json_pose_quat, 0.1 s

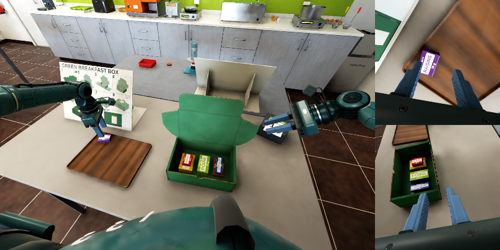R 535 -183 218, 4 80 -60, 100 -1 5, 30. L 496 494 90, 1 0 -100, -92 -39 0, 50. Base. Head 12 45. Camera 109 17 601, 69 15 -71, 21 -98 0
{"right": {"position": [0.535, -0.183, 0.218], "rotation": [0.298, -0.628, -0.637, -0.332], "gripper": 0.030}, "left": {"position": [0.496, 0.494, 0.090], "rotation": [0.001, -0.833, 0.553, -0.003], "gripper": 0.050}, "base": [0.000, 0.000, 0.000], "head": [0.211, 0.786]}

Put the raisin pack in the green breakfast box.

{"right": {"position": [0.535, -0.183, 0.217]}, "left": {"position": [0.503, 0.530, 0.088], "rotation": [0.007, -0.801, 0.599, -0.003]}, "head": [0.208, 0.784]}
